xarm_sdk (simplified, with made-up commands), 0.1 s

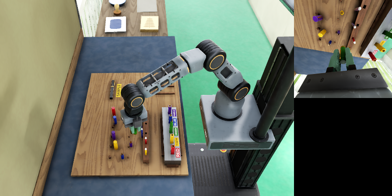R 523 239 167, 0 1 -100, -92 -39 -1, 16. Base. Camera 466 934 1088, 0 -68 -73, -100 0 -1
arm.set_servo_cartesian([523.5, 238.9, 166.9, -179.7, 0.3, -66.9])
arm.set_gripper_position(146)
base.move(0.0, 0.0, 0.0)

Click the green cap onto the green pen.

arm.set_servo_cartesian([477.5, 221.3, 186.1, -180.1, 0.5, -56.4])
arm.set_gripper_position(3)
